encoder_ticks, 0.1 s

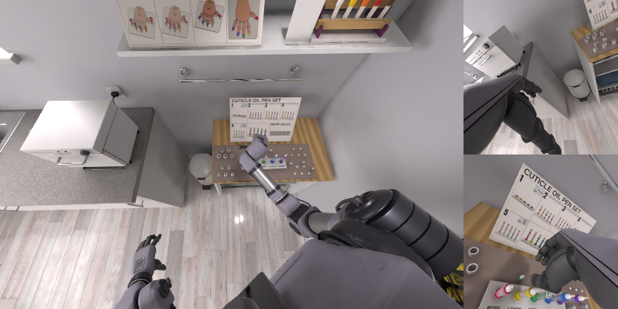R joints -4 4 99 -28 -75 59, 424 -375 184, 0 0 -100, 57 -82 0, 25, tips 15 26 124, 22 67 125, 5 67 125, -11 40 66, -27 38 59. L joints -31 7 135 13 -68 -10, 300 260 230, 0 0 -100, -97 26 0, 96, tips 15 12 123, 26 -105 124, 5 -106 125, -16 -106 122, -40 -102 103. Torso joints 651. Base. Camera 206 -37 960, 31 -25 -92, -63 -78 0
2001,2088,3179,1732,1195,2717,25,15,26,124,22,67,125,5,67,125,-11,40,66,-27,38,59,1696,2124,3589,2191,1276,1930,96,15,12,123,26,-105,124,5,-106,125,-16,-106,122,-40,-102,103,651,0,0,2048

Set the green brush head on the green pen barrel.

1947,2197,3190,1939,1352,2499,25,14,27,124,22,68,125,5,68,125,-11,40,65,-27,38,59,1697,2124,3589,2189,1275,1930,96,15,12,123,26,-105,124,5,-106,125,-16,-106,122,-40,-102,103,651,0,0,2048
